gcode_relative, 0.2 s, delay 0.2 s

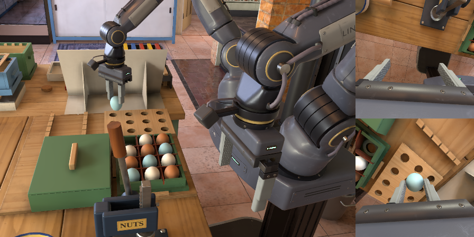R 439 -335 129, 0 0 -100, 60 -80 0, 40. L 327 302 269, 0 0 -100, 0 -100 0, 110. Base. Camera 593 659 631, -32 -81 -50, -94 33 6

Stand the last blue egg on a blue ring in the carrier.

T1 G91 G1 X-2.5 Y42.4 Z-0.6 A0.0 B0.0 C0.0 S36.9
